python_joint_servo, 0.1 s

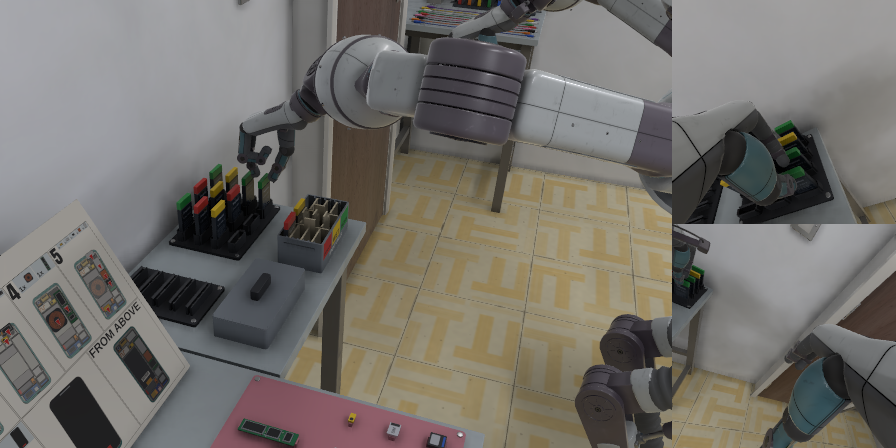R joints 140 36 -81 130 72 -98 91, 601 -5 240, 0 0 -100, 100 0 0, 119, tips 21 -14 152, 30 130 154, 6 130 155. L joints -21 126 46 103 61 -58 83, 849 379 106, 9 4 -100, -91 -40 -10, 5, tips 21 -40 154, 24 -76 155, 9 -55 93. Torso joints 286. Base. Camera 84 1313 738, 45 -72 -53, -83 -55 4
right.servo_j([2.438, 0.631, -1.415, 2.261, 1.264, -1.707, 1.583])
right.gripper.move(0.119)
right.move_thumb(0.021, -0.014, 0.152)
right.move_index(0.030, 0.130, 0.154)
right.move_middle(0.006, 0.130, 0.155)
left.servo_j([-0.364, 2.207, 0.806, 1.792, 1.061, -1.008, 1.455])
left.gripper.move(0.005)
left.move_thumb(0.021, -0.040, 0.154)
left.move_index(0.024, -0.076, 0.155)
left.move_middle(0.009, -0.055, 0.093)
torso.move(0.286)
base.move(0.000, 0.000, 0.000)

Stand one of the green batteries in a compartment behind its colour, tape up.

left.servo_j([-0.373, 2.208, 0.803, 1.793, 1.049, -1.001, 1.465])
left.gripper.move(0.000)
left.move_thumb(0.021, -0.047, 0.154)
left.move_index(0.024, -0.070, 0.155)
left.move_middle(0.009, -0.054, 0.092)
